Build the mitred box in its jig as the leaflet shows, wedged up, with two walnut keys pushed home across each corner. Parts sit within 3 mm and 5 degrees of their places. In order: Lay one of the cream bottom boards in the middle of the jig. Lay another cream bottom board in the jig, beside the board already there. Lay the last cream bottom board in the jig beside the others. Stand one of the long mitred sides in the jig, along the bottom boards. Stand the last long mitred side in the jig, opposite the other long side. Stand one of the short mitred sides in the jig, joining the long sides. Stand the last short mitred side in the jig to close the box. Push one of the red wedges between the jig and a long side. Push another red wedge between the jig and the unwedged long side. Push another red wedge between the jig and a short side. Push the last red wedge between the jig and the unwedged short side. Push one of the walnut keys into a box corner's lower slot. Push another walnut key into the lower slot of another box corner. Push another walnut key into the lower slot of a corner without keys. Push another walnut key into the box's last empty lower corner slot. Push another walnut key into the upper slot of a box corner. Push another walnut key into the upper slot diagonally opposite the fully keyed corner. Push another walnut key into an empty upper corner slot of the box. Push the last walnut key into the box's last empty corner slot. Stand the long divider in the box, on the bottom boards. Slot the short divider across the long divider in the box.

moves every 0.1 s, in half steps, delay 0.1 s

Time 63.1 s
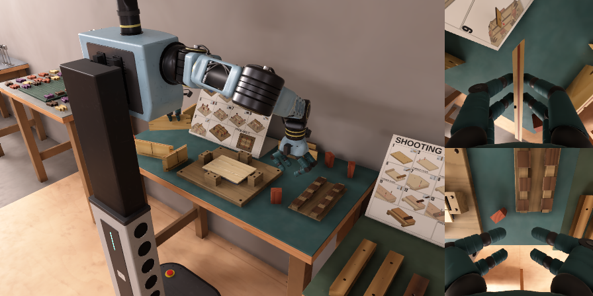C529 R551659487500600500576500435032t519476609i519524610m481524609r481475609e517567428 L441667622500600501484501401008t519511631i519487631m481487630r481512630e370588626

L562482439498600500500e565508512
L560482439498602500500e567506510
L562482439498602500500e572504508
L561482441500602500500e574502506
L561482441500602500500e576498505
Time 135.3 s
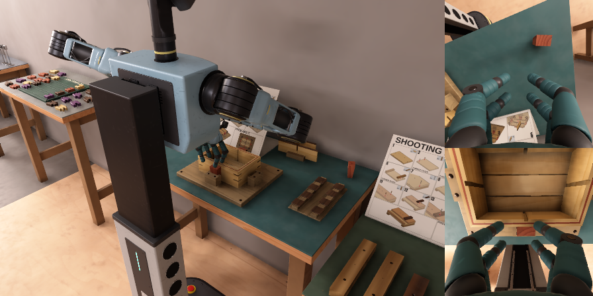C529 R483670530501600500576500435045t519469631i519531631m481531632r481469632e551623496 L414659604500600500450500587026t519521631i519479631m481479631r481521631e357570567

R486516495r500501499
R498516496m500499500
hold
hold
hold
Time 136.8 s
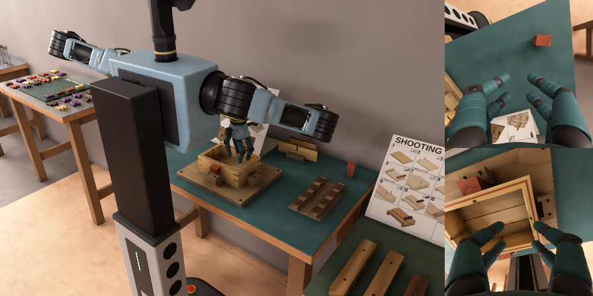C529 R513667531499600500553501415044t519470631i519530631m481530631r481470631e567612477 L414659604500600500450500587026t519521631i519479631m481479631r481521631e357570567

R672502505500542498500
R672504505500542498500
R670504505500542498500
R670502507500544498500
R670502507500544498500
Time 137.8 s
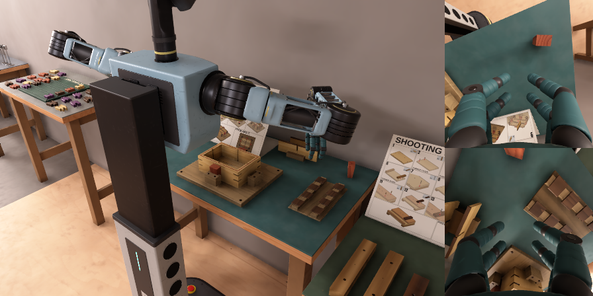C529 R583668535499600500494499400044t519470631i519530631m481530631r481470631e573603460 L414659604500600500450500587026t519521631i519479631m481479631r481521631e357570567

R650512507500538496500
R612532504500528496500
R568550502500518496500
R530546501
hold
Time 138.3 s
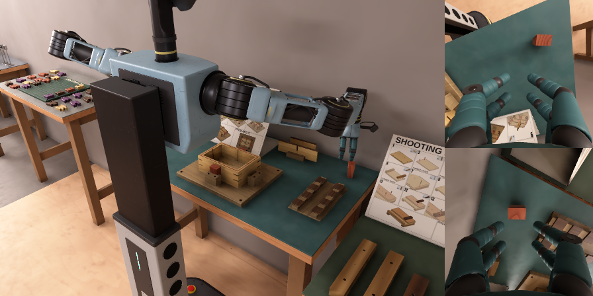C529 R611672536499600500471499404044t519470631i519530631m481530631r481470631e571604472 L414659604500600500450500587026t519521631i519479631m481479631r481521631e357570567

hold
hold
hold
hold
hold
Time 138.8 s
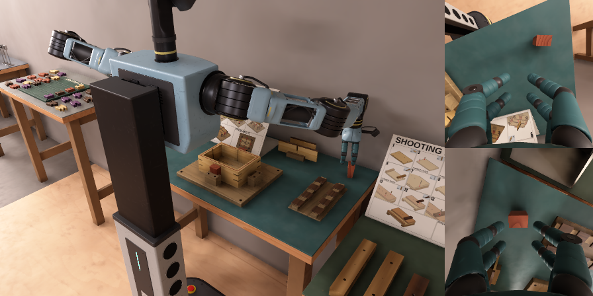C529 R613676536500600500469500405044t519470631i519530631m481530631r481470631e571605474 L414659604500600500450500587026t519521631i519479631m481479631r481521631e357570567

hold
R496498500
hold
hold
hold
R498516498
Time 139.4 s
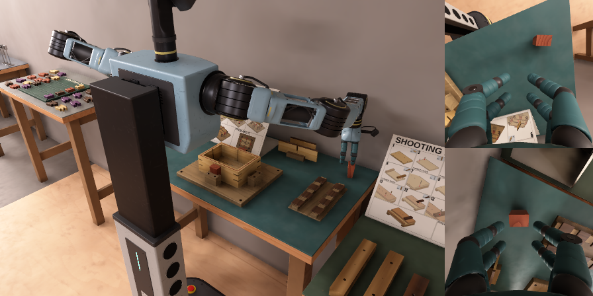C529 R612676536500600500470500405044t519470631i519530631m481530631r481470631e571605474 L414659604500600500450500587026t519521631i519479631m481479631r481521631e357570567

R496534498
R496542498
R498540498
R498526498
hold
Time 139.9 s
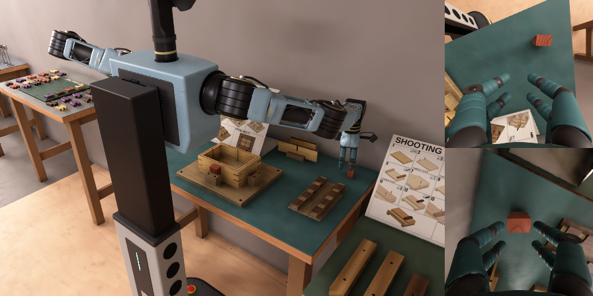C529 R612683536500600499470500405044t519470631i519530631m481530631r481470631e569607476 L414659604500600500450500587026t519521631i519479631m481479631r481521631e357570567

hold
hold
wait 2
R500500498t500506500i500494500m500494500r500506500
Rt500512500i500488500m500488500r500512500
R500502498t500511500i500488500r500512500
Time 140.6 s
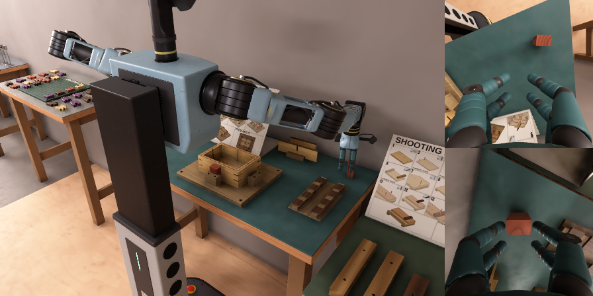C529 R612684537500600500470500405039t519473631i519528631m481527631r481472631e569608476 L414659604500600500450500587026t519521631i519479631m481479631r481521631e357570567

R498502498t500505498i500491498m500491498r500508498
Rt500513494i500478491m500482492r500518492
R498500498t500521490i500467484m500473485r500527486
R500490498t500522491i500467484m500476487
R490482497t500522491i500466483m500485492
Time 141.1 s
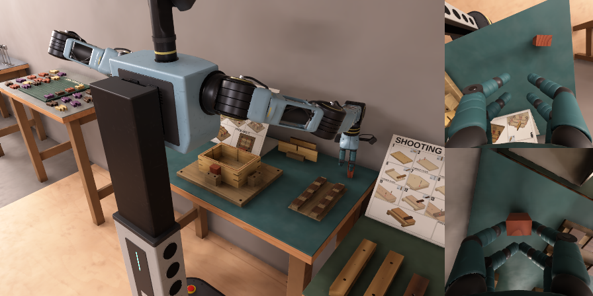C529 R612684537500600500470500405030t519478630i519523631m481505624r481494625e569608476 L414659604500600500450500587026t519521631i519479631m481479631r481521631e357570567

R446470493502506502500m500487493r500513493
R395464487502514504500
R353460481499518506500
R335458478499520506500
R329458479497520508500
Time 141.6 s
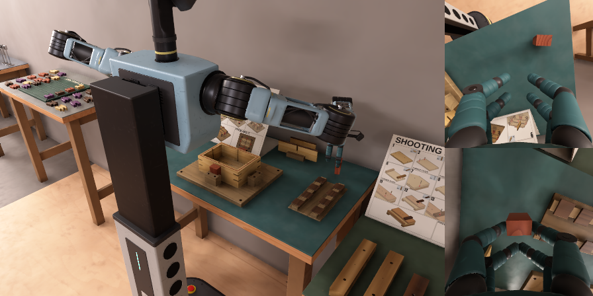C529 R596678535500600500463500407029t519478630i519523631m481505625r481494625e571607466 L414659604500600500450500587026t519521631i519479631m481479631r481521631e357569567

R329458479497522508500
R329458479497522510500
R329458479497522510500
R329458479497520508500
R329458479497520508500
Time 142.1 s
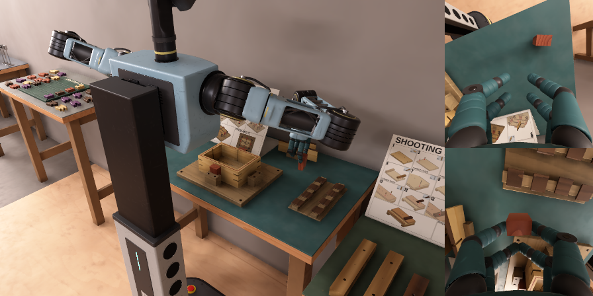C529 R561669531496600500449498414029t519478630i519523631m481505625r481494625e572606456 L414659604500600499450500587026t519521631i519479631m481479631r481521631e357570567

R329458479497520508500
R333460479497520510500t500521492i500467483r500512493
R349472483493518509500
R371488487491516511500
R412522496489510511500
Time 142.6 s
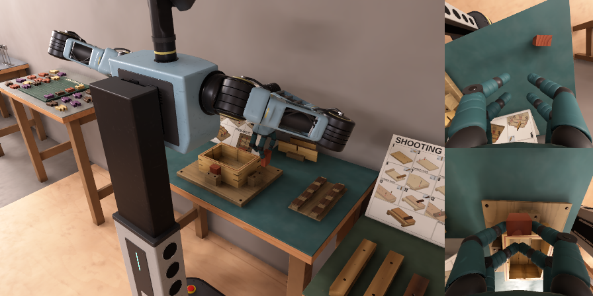C529 R528662528492600499438494422029t519478630i519523631m481505625r481494625e570609461 L414659604500600500450500587026t519521631i519479631m481479631r481521631e357570567

R449548504491506511500
R477548506493502507500
hold
hold
hold
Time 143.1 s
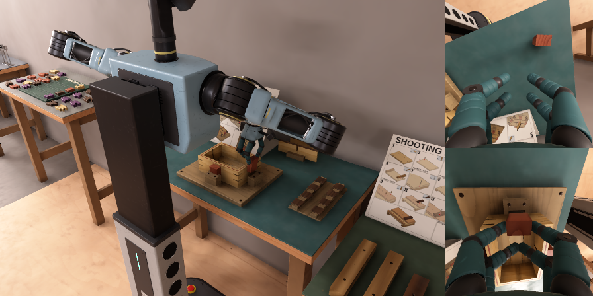C529 R518668529486599494436486424029t519478630i519523631m481505625r481494625e567616468 L414659604500600500450500587026t519521631i519479631m481479631r481521631e357570567

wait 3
R502500496
hold
R502498496
hold
hold
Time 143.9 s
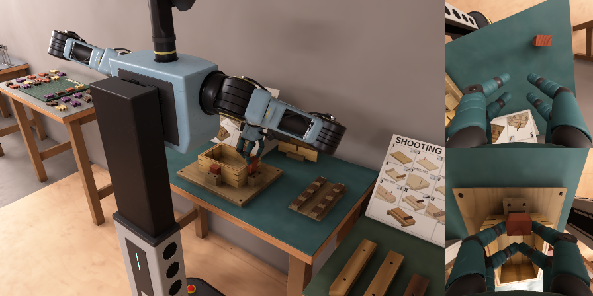C529 R519668529486599494436487424029t519478630i519523631m481505625r481494625e567615467 L414659604500600500450500587026t519521631i519479631m481479631r481521631e357570567

R500508498498500500500
R502516498
R504514502
R506508505
R502506500505500494500
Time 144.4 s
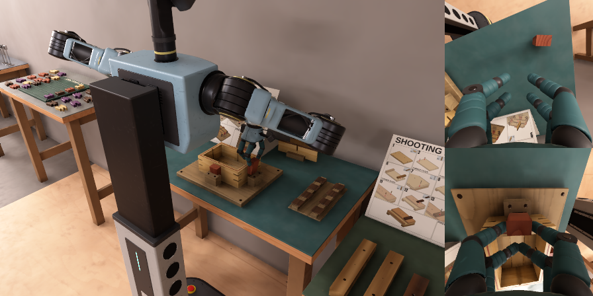C529 R519670529486599493436486425029t519478630i519523631m481505625r481494625e567616468 L414659604500600500450500587026t519521631i519479631m481479631r481521631e357570567

R498510496511502489500
R495516492513502485500
R493520491515502487500
R493522491513500491500i500465483r500513493
R495520494509500493500
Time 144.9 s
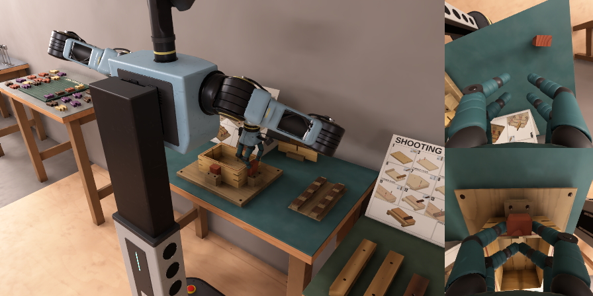C529 R518673528493600500434496425029t519478630i519524631m481505625r481494625e567617467 L414659604500600500450500587026t519521631i519479631m481479631r481521631e357570567

R497514494
hold
hold
hold
hold
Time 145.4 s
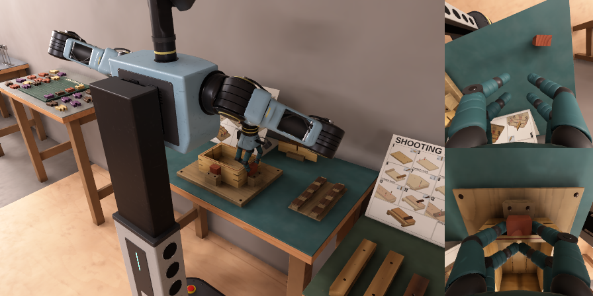C529 R518675528496600503435499424029t519478630i519523631m481505625r481494625e566618465 L414659604500600500450500587026t519521631i519479631m481479631r481521631e357570567

hold
Rt500510497i500481494m500493497r500507497
Rt500501500i500501500m500499500r500499500
Rt500498500i500502500m500502500r500498500
Rt500496500i500504500m500504500r500496500
Rt500492500i500506499m500514502r500487502
Rt500492500i500506500m500517504r500484504
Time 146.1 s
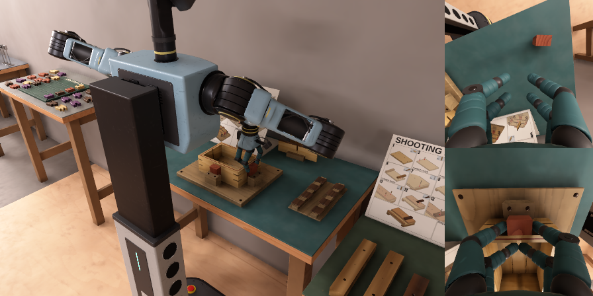C529 R518675528496600503435499424035t519475630i519527631m481507625r481492625e566618465 L414659604500600500450500587026t519521631i519479631m481479631r481521631e357570567

Rt500497500i500502500m500517504r500484504
Rt500500501m500512504r500488504
R500490498m500508502
R500472498r500496501
R506462497498500498500r500497500
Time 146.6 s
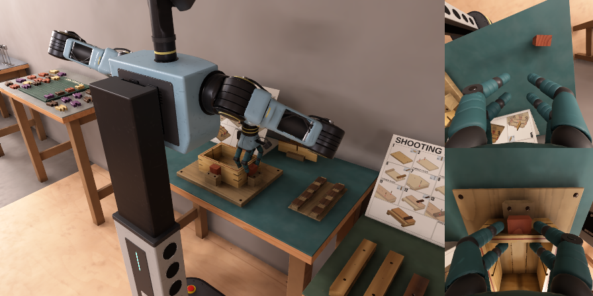C529 R518675528496600503434499424045t519470631i519530631m481528631r481472631e566618465 L414659604500600500450500587026t519521631i519479631m481479631r481521631e357570567

R518466498497500494500
R541478496495500492500r500499500
R569490494
R573502492
R553512493
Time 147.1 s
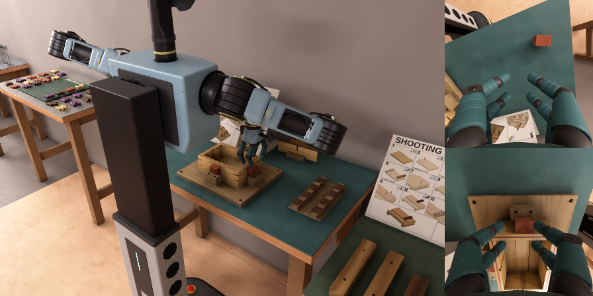C529 R524670528499600500434500425044t519470631i519530631m481529631r481470631e568615465 L414659604500600500450500587026t519521631i519479631m481479631r481521631e357570567

R527518494
R508516497
R500512498500500498500
hold
hold
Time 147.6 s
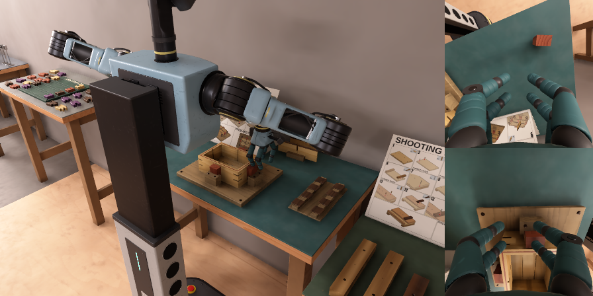C529 R530672527500600500434500425044t519470631i519530631m481529631r481470631e569613461 L414659604500600500450500587026t519521631i519479631m481479631r481521631e357570567

Rm500501501
hold
hold
R513472489500484500500m500502501 L480508502t500509500i500491500m500491500r500509500
R526446478500466500500 L459518508
R545442464500440500500m500501500 L443524513
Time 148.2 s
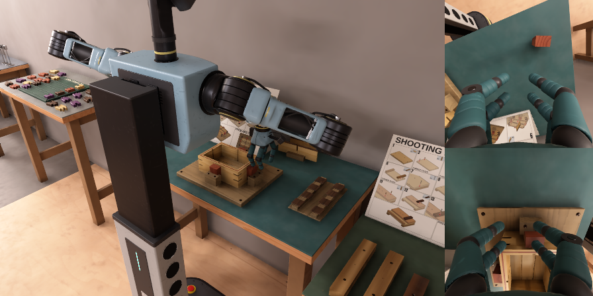C529 R531671527500600500438500422044t519470631i519530631m481530631r481470631e569613461 L413660604500600499450500587034t519525631i519475631m481475631r481525631e357569567

R558458453500420500500 L436526515
R567476444500406500500m500499499 L440528515502500500500
R571482442500400500500 L445530513
R573484442500400500500 L449530514
R573484442500400500500 L453530512
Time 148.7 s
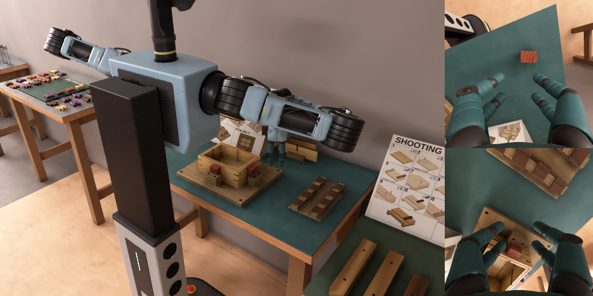C529 R544663517500600500492500400044t519470631i519530631m481530631r481470631e571603447 L401666608500600500450500587044t519530631i519470631m481470631r481530631e356567564

R573486442500400500500 L465532509
R573486442500398498500 L478536504
R573486442500398498500 L488536501
R569486446500404500500 L492536499
R550488460500432500500 L496524498
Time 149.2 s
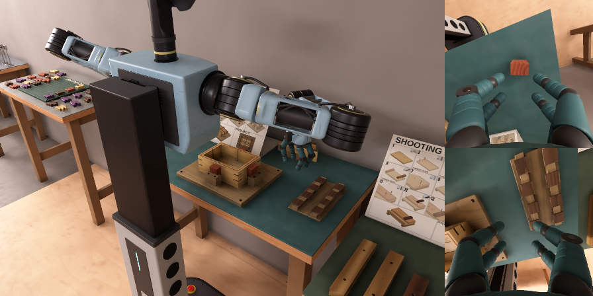C529 R559660505500600500560500420044t519470631i519530631m481530631r481470631e568593432 L395674610500600500450500587044t519530631i519470631m481470631r481530631e356568566

R526492476500462500500
L498504498
hold
hold
hold
L498516498
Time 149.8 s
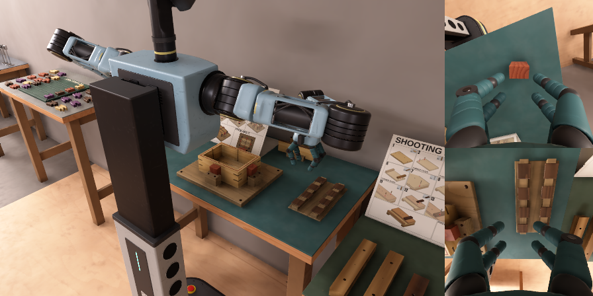C529 R564659502500600500577501436044t519470631i519530631m481530631r481470631e566590426 L394676610500600500450500587044t519530631i519470631m481470631r481530631e357569568

L498532498
L498540498
L500538500
L498526498
L500512498
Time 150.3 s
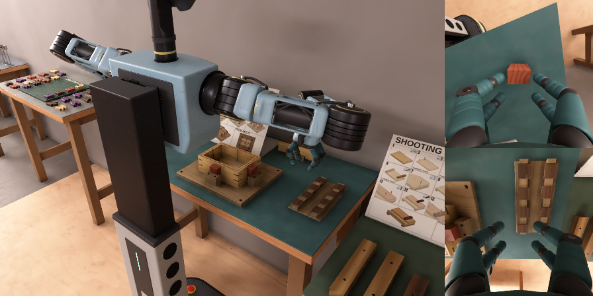C529 R564659502500600500577501436044t519470631i519530631m481530631r481470631e566590426 L394682610500600500450500587044t519530631i519470631m481470631r481530631e358572571

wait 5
L498498500
hold
R500500498
hold
hold
Lt500488500i500512500m500512500r500488500
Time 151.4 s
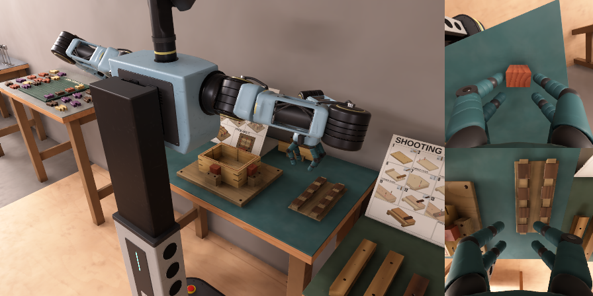C529 R564659502500600500577501436044t519470631i519530631m481530631r481470631e566590426 L394683610500600500450500587044t519530631i519470631m481470631r481530631e358573572

L500502498
Lt500497500i500503500m500502500r500497500
Lt500494498i500512496m500509497r500491497
Lt500485494i500526490m500521491r500479491
L498498498t500477489i500536482m500532483r500468483
